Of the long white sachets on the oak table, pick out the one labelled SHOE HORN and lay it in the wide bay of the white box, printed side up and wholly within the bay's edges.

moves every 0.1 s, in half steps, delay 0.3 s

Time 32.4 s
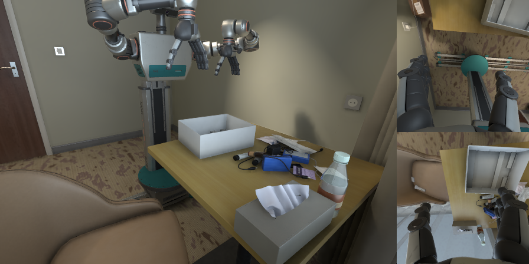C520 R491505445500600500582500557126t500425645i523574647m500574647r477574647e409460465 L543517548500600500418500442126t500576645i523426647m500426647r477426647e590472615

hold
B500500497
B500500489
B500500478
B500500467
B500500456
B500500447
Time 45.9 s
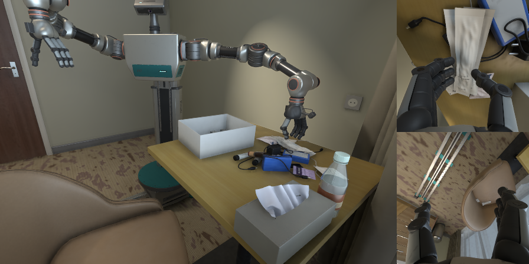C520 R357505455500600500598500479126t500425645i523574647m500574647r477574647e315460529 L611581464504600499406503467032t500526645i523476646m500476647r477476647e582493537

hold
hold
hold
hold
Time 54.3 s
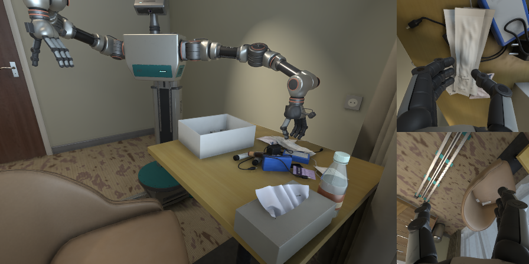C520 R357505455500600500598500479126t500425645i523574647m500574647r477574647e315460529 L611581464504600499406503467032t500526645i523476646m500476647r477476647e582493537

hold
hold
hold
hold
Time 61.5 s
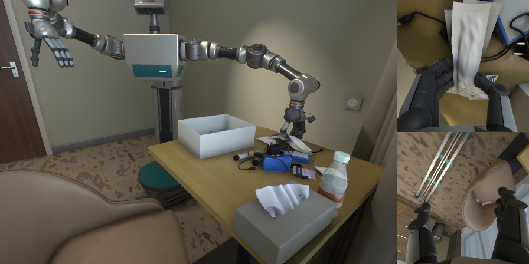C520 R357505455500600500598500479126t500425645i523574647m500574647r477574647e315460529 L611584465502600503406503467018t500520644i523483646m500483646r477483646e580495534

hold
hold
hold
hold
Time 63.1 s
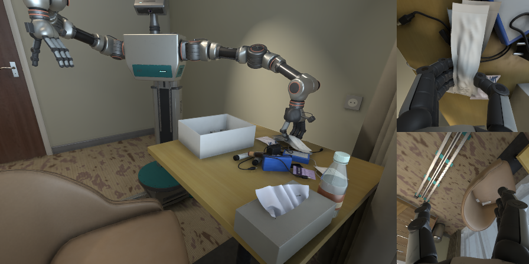C520 R357505455500600500598500479126t500425645i523574647m500574647r477574647e315460529 L611584465502600503406503467018t500520644i523483646m500484646r477483646e580495534

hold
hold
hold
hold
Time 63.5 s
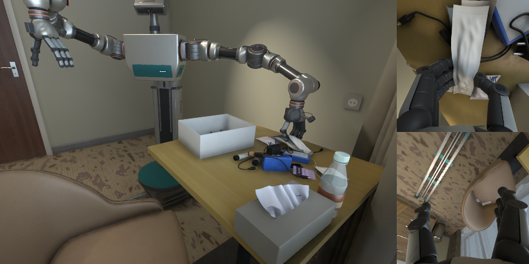C520 R357505455500600500598500479126t500425645i523574647m500574647r477574647e315460529 L611584465502600503406503467018t500520644i523483646m500484646r477483646e580495534

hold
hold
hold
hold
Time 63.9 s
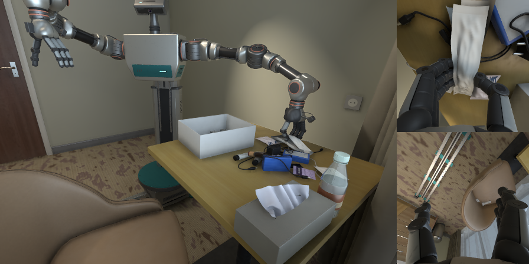C520 R357505455500600500598500479126t500425645i523574647m500574647r477574647e315460529 L611584465502600503406503467018t500520644i523483646m500484646r477484646e580495534

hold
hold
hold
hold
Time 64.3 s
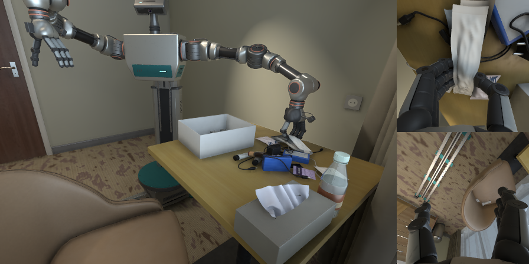C520 R357505455500600500598500479126t500425645i523574647m500574647r477574647e315460529 L611584465502600503406503467018t500520644i523483646m500484646r477484646e580495534

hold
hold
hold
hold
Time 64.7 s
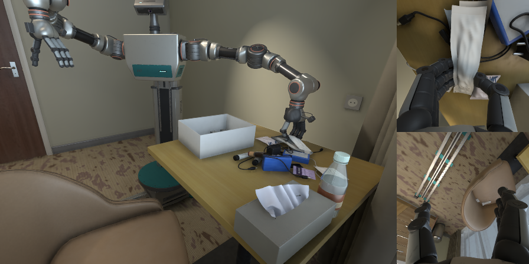C520 R357505455500600500598500479126t500425645i523574647m500574647r477574647e315460529 L611584465502600503406503467018t500520644i523483646m500484646r477484646e580495534

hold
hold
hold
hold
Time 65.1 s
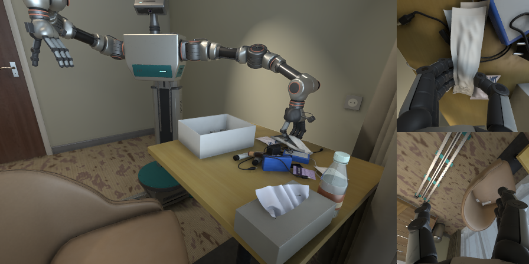C520 R357505455500600500598500479126t500425645i523574647m500574647r477574647e315460529 L611584465502600503406503467018t500520644i523483646m500484646r477484646e580495534

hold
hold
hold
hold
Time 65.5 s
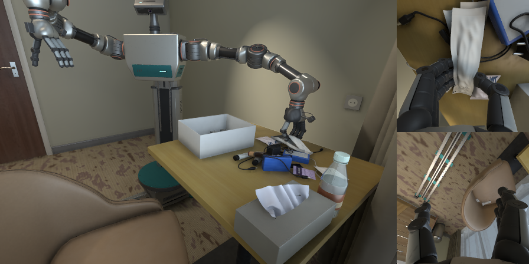C520 R357505455500600500598500479126t500425645i523574647m500574647r477574647e315460529 L611584465502600503406503467018t500520644i523483646m500484646r477484646e580495534

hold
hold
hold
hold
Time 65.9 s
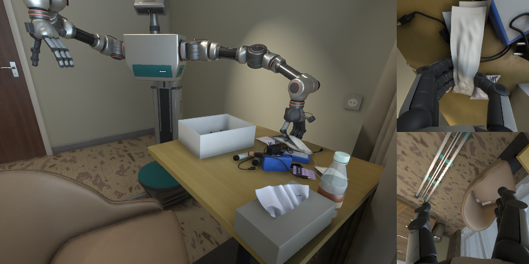C520 R357505455500600500598500479126t500425645i523574647m500574647r477574647e315460529 L611584465502600503406503467018t500520644i523483646m500484646r477484646e580495534

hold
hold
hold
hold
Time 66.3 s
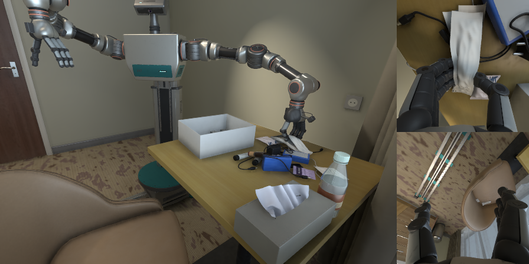C520 R357505455500600500598500479126t500425645i523574647m500574647r477574647e315460529 L611584465502600503406503467018t500520644i523483646m500484646r477484646e580495534

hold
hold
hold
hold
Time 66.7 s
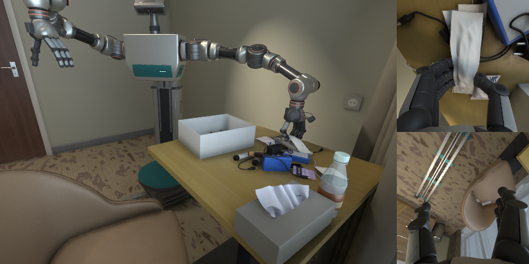C520 R357505455500600500598500479126t500425645i523574647m500574647r477574647e315460529 L611584465502600503406503467018t500520644i523483646m500484646r477484646e580495534

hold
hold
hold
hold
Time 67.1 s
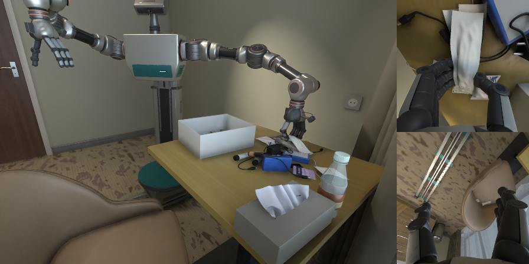C520 R357505455500600500598500479126t500425645i523574647m500574647r477574647e315460529 L611584465502600503406503467018t500520644i523483646m500484646r477484646e580495534

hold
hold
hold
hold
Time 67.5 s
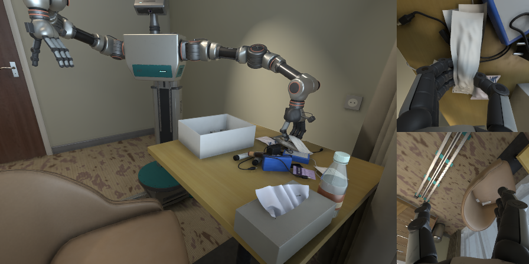C520 R357505455500600500598500479126t500425645i523574647m500574647r477574647e315460529 L611584465502600503406503467018t500520644i523483646m500484646r477484646e580495534

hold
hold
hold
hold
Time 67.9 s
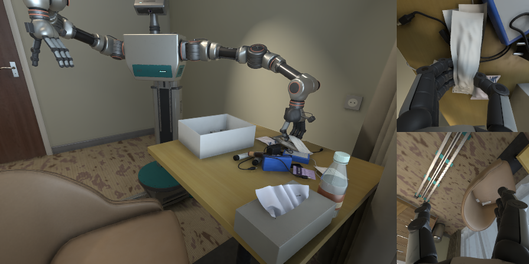C520 R357505455500600500598500479126t500425645i523574647m500574647r477574647e315460529 L611584465502600503406503467018t500520644i523483646m500484646r477484646e580495534

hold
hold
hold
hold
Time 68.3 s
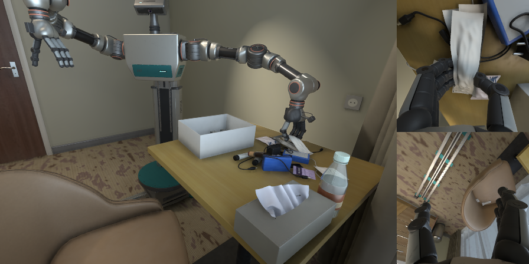C520 R357505455500600500598500479126t500425645i523574647m500574647r477574647e315460529 L611584465502600503406503467018t500520644i523483646m500484646r477484646e580495534

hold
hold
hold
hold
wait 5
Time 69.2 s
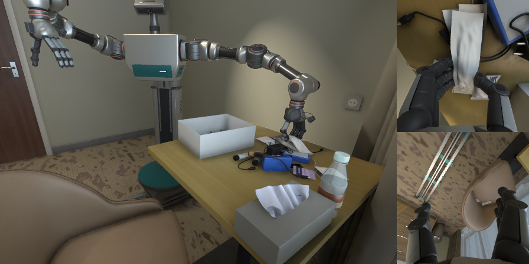C520 R357505455500600500598500479126t500425645i523574647m500574647r477574647e315460529 L611584465502600503406503467018t500520644i523483646m500484646r477484646e580495534

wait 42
L498492499
L496480500
L496462500
L493446502
L489426500
L485412500
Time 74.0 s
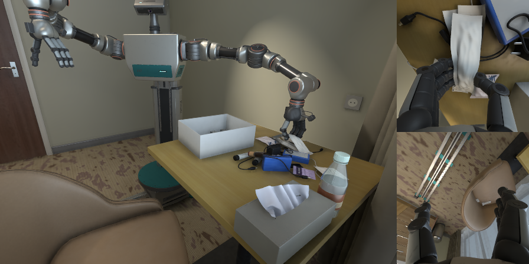C520 R357505455500600500598500479126t500425645i523574647m500574647r477574647e315460529 L610582464502600503406503467018t500520644i523483646m500484646r477484646e581494535

L480406501
L471408502
L452424502502498501500
L430442502
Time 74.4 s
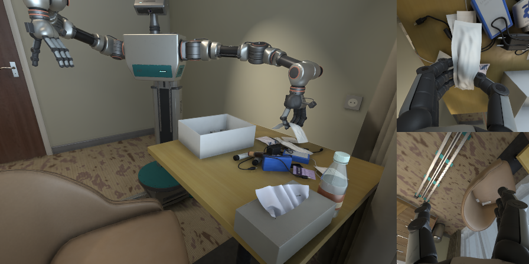C520 R357505455500600500598500479126t500425645i523574647m500574647r477574647e315460529 L608566465502600503406503467018t500520644i523483646m500484646r477484646e583490540

L413466502500496500500
L403488505499494502500
L401498506
L401502506501496503500
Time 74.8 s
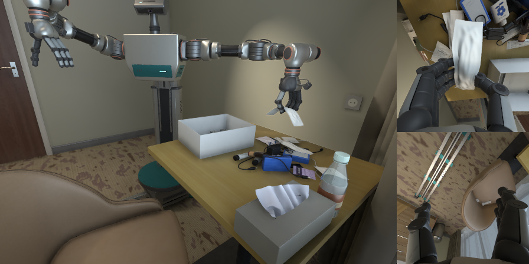C520 R357505455500600500598500479126t500425645i523574647m500574647r477574647e315460529 L598549465502600503406503466018t500520644i523483646m500484646r477484646e585488546

L400502503499496502500
L400502503499496502500
L399502505499496502500
L399502505499496502500
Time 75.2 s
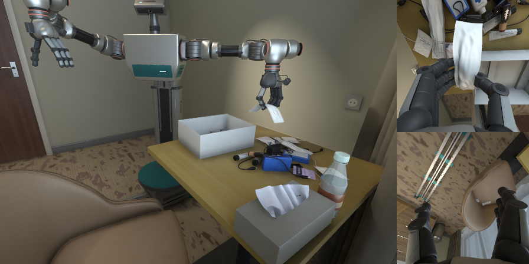C520 R357505455500600500598500479126t500425645i523574647m500574647r477574647e315460529 L577548466502600502407502463018t500520644i523483646m500484646r477484646e585488548

L402502504501496503500
Re500500500 L402500504501496503500e488490465
L401500506499494502500
L402500504
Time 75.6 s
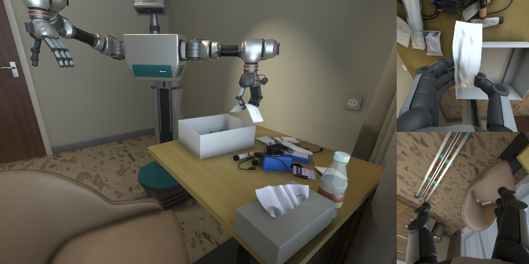C520 R357505455500600500598500479126t500425645i523574647m500574647r477574647e315460529 L555548467502600501409502460018t500520644i523483646m500484646r477484646e584487544

L403510505499496502500
L410522505499496504500
L432550503499496502500
L456576502
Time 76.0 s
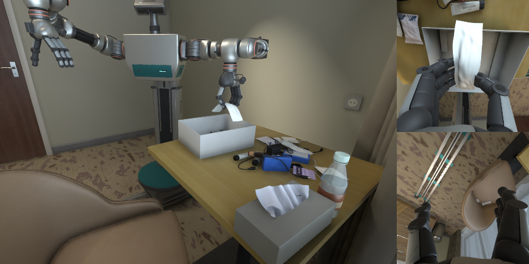C520 R357505455500600500598500479126t500425645i523574647m500574647r477574647e315460529 L533548468502600500410501456018t500520644i523483646m500484646r477484646e581486535

L478590500e486514475
L494594500e491514484
L502582501
L501566503
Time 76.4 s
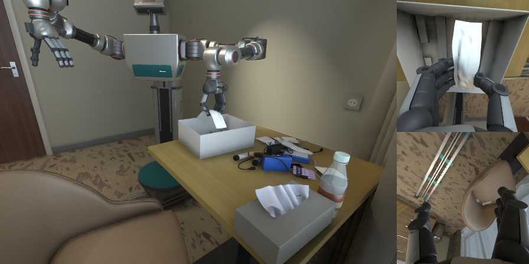C520 R357505455500600500598500479126t500425645i523574647m500574647r477574647e315460529 L518558469501600500411501454018t500520644i523483646m500484646r477484646e576487526

L502556501
L502550501
L500540500
L500532500
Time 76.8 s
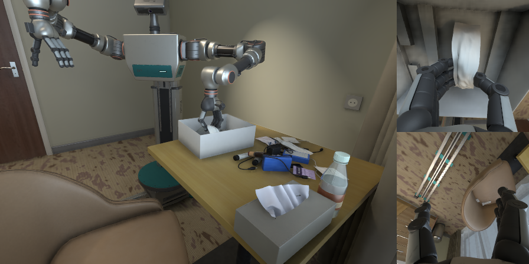C520 R357505455500600500598500479126t500425645i523574647m500574647r477574647e315460529 L517576469501600500411501454018t500520644i523483646m500484646r477484646e574490522

L500526500
L500520500
L500514500
L500510500
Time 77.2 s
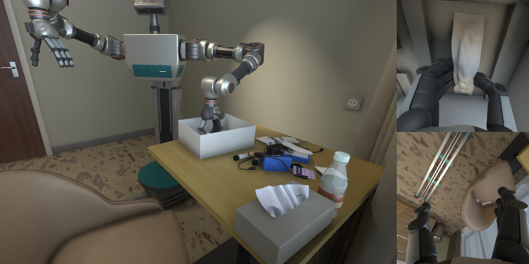C520 R357505455500600500598500479126t500425645i523574647m500574647r477574647e315460529 L517586469501600500411500454018t500520644i523483646m500484646r477484646e572493520

hold
hold
hold
hold
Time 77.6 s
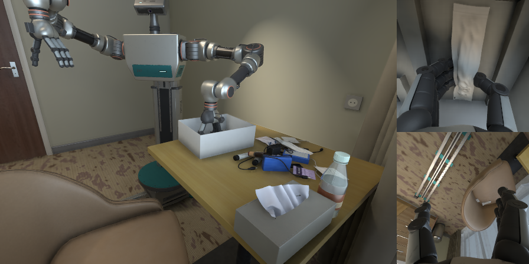C520 R357505455500600500598500479126t500425645i523574647m500574647r477574647e315460529 L517589469501600499411500454018t500520644i523483646m500484646r477484646e572495520

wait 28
L501500498
Lt500501500i500499500m500499500r500499500
Lt500506501i500494501m500494501r500494501
Lt500515501i500485501m500484501r500484501
Lt500520500i500481500m500480500r500481500
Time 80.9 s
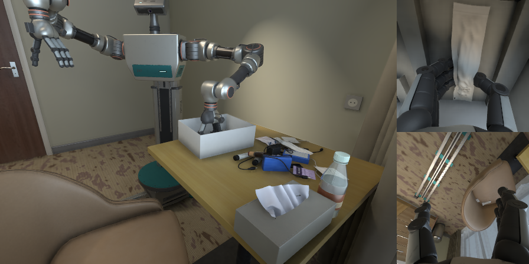C520 R357505455500600500598500479126t500425645i523574647m500574647r477574647e315460529 L517589469501600499411500454018t500520644i523483646m500484646r477484646e571495519

Lt500517500i500483500m500483500r500482500
Lr500489499
Lm500495500
hold
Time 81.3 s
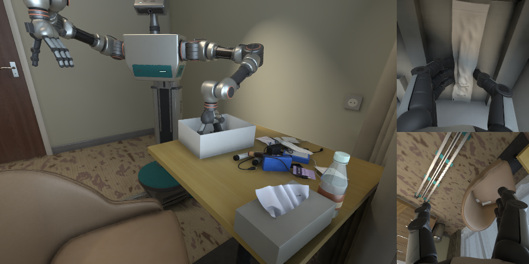C520 R357505455500600500598500479126t500425645i523574647m500574647r477574647e315460529 L517589469501600499411500454043t500531645i523470647m500470647r477471647e571495519

L500498500
L500492500
L500482500
L500464500
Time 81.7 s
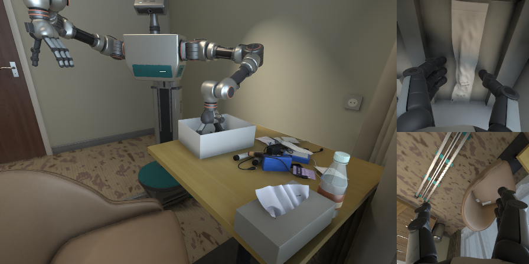C520 R357505455500600500598500479126t500425645i523574647m500574647r477574647e315460529 L517589469501600499411500454062t500541645i523461647m500461647r477460646e571495519

L501446498
L501432498
L500426500e510476513
L500424500e510474513
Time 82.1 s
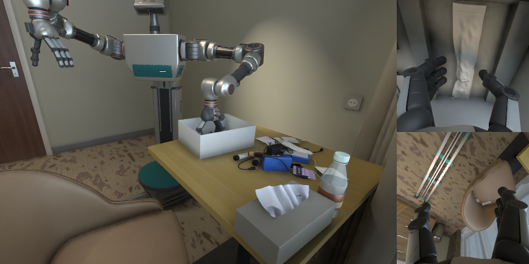C520 R357505455500600500598500479126t500425645i523574647m500574647r477574647e315460529 L517585469501600499411500454063t500541645i523460647m500460647r477460646e572493521

L500422500
L500422500
L502426501
L500446500
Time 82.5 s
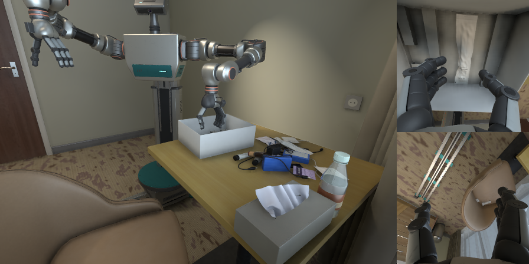C520 R357505455500600500598500479126t500425645i523574647m500574647r477574647e315460529 L517569469501600499411500454063t500541645i523460647m500460647r477460646e575489524

L500468500
L501484498
hold
hold
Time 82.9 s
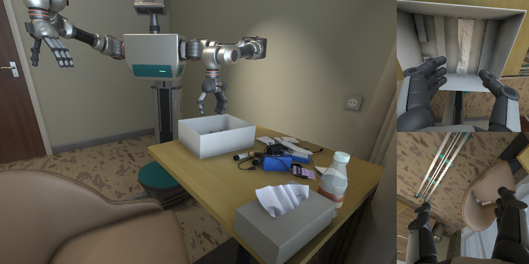C520 R357505455500600500598500479126t500425645i523574647m500574647r477574647e315460529 L517554469501600499411500454063t500541645i523460647m500460647r477460646e576486526

hold
hold
hold
hold
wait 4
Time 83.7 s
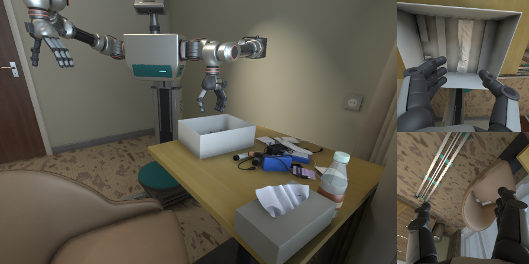C520 R357505455500600500598500479126t500425645i523574647m500574647r477574647e315460529 L517552469501600500411500454063t500541645i523460647m500460647r477460646e576485526

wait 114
L514500503500502500500t500495500i500505499m500505500r500505500
L533502504500504500500t500489500i500511499m500511500r500511500
L562504507500508500500t500488500i500512500m500512500r500512500
L588504511500510500500t500488500i500512500m500512500r500512500
L601502512500512500500t500488500i500511500m500511500r500512500
L603502513501512498500t500496499i500501500m500502500r500502500
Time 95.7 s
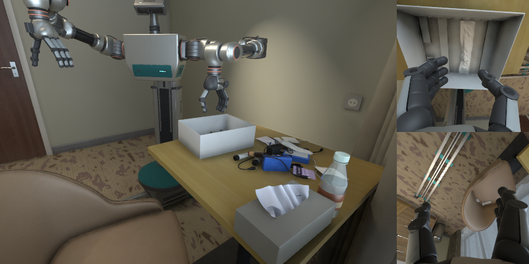C520 R357505455500600500598500479126t500425645i523574647m500574647r477574647e315460529 L520552469501600500411500455055t500538645i523465646m500465647r477464646e578486529

L601504512501512498500t500498500i500501500m500502500r500501500
L599504511501512498500t500499500m500501500r500501500
L599504511501512498500t500495499i500503499m500504499r500503499
L601504512499512497500t500498500i500502500m500503500r500502500
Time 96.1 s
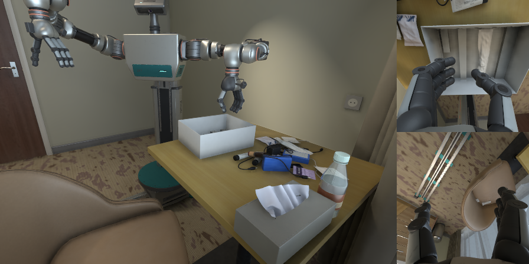C520 R357505455500600500598500479126t500425645i523574647m500574647r477574647e315460529 L541553472501600500407501463030t500525645i523477646m500477647r477477647e584487542

L601504512499514497500i500501500m500501500e506508539
L601504512501514498500t500496499i500502500m500502500r500502500e505510532
L599506511501512498500t500499500i500499500m500501500r500499500e502508527
L599512511501512498500t500497499i500501500m500502499r500501500e503506520
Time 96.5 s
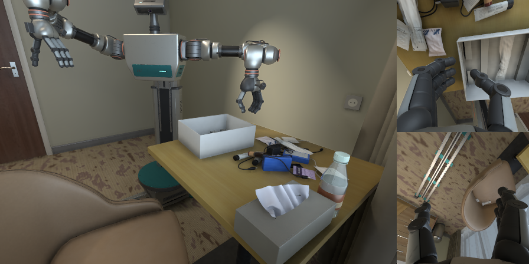C520 R357505455500600500598500479126t500425645i523574647m500574647r477574647e315460529 L563553474501600500404501472026t500523645i523478646m500479646r477478646e587488553

L596522512501512498500t500500501i500502500m500499500r500501500
L593532511500512496500t500498500i500501500m500501500
L588546511499508497500t500496499i500502500m500502500r500502500
L582556509t500501500i500501500m500499500r500501500
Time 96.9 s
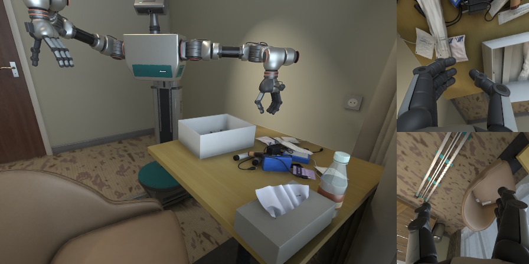C520 R357505455500600500598500479126t500425645i523574647m500574647r477574647e315460529 L586555477502600500402502482023t500521644i523478646m500480646r477478646e588490559

L574566508m500499500
L566574507
L555572507
L543562504
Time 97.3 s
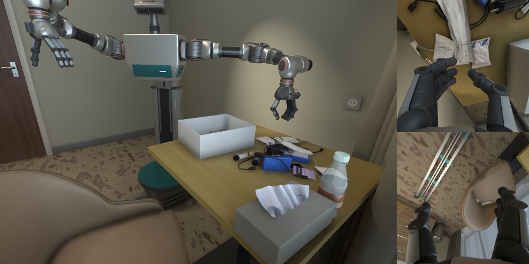C520 R357505455500600500598500479126t500425645i523574647m500574647r477574647e315460529 L605565480502600501401502488020t500519644i523480646m500481646r477480646e588490559

L531544504
L518528503
L508514501
hold
